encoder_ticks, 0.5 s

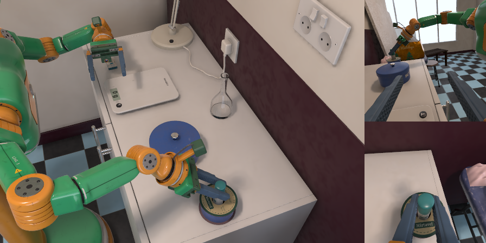R joints -49 106 42 97 -113 42 48, 504 -383 86, 73 -15 -67, -22 -98 -2, 24. L joints 30 40 -14 89 -50 88 -70, 343 74 127, -12 -99 -7, -99 12 1, 80. Torso joints 671. Camera 270 -745 771, 24 64 -73, 94 -35 0
1492,3259,2530,3149,757,2526,2594,24,2387,2506,1892,3056,1477,3054,1249,80,671

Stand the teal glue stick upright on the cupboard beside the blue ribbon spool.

1577,3274,2553,3128,855,2613,2510,20,2386,2506,1892,3057,1477,3054,1249,80,671
